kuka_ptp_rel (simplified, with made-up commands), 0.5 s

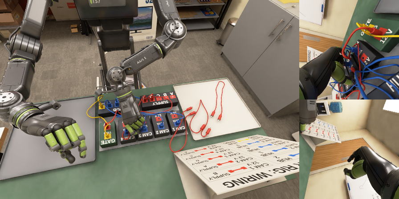R joints 55 22 -34 54 117 -40 -118, 733 -122 246, 81 34 -48, -1 82 57, 13, tips 15 27 124, 15 67 125, 6 43 74, -10 41 66, -22 39 59. L joints 67 9 -90 72 21 -81 56, 597 55 69, 12 46 -88, -99 16 -5, 34, tips 16 -13 109, 15 -80 111, 6 -44 74, -10 -40 66, -22 -39 60. Torso joints 430. Base. Camera 848 23 625, -54 16 -82, 21 98 5

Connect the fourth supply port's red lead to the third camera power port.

R: PTP_REL {A1 0.02, A2 0.06, A3 -0.05, A4 0.12, A5 -0.03, A6 0.04, A7 0.14}
R: GRIP(13.0)
L: PTP_REL {A1 3.37, A2 0.03, A3 1.93, A4 0.80, A5 2.83, A6 -2.04, A7 -2.80}
L: GRIP(34.1)
